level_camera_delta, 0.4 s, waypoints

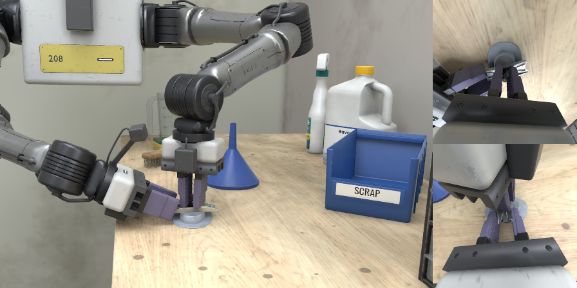R -77 251 748, 90 39 18, 20 0 -98, 26. L -35 241 757, 0 100 0, 96 0 -27, 13. Camera 277, 0 19 98, 100 -2 0

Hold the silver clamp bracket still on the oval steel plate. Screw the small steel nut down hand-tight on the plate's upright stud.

R500500500500500500495 L500500500500500500515
